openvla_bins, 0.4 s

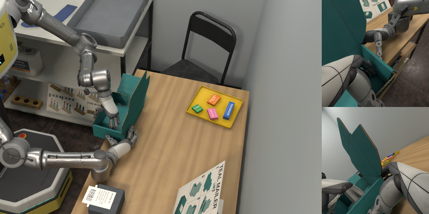R -187 116 1717, -19 -55 82, 97 -22 8, 104, tips 8 -13 132, 25 110 136, 7 111 136, -12 112 132. L -277 80 1767, -41 68 62, -76 -63 19, 81, tips 10 -1 134, 22 -96 136, 7 -100 135, -11 -101 131. Base. Camera 2137, 5 -69 -72

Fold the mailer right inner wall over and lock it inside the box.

128 125 132 126 133 131 233 129 131 129 128 128 128 128 128 128 128 128 128 126 136 117 124 131 128 203 128 127 128 129 126 127 128 128 128 128 128 128 128 128 128
